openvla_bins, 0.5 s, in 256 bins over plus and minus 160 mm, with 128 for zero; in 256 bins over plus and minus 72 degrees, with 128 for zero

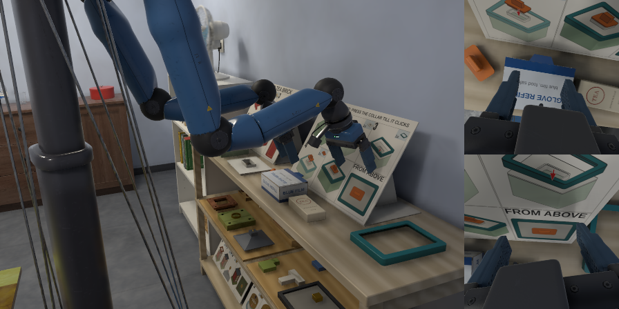R 334 25 1105, 43 80 43, 55 15 -82, 94. L 178 4 1275, 39 83 40, 33 28 -90, 60. Base. Camera 520, -4 -95 -30

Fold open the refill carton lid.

128 128 128 128 128 128 255 138 157 142 127 127 127 163 128 128 128
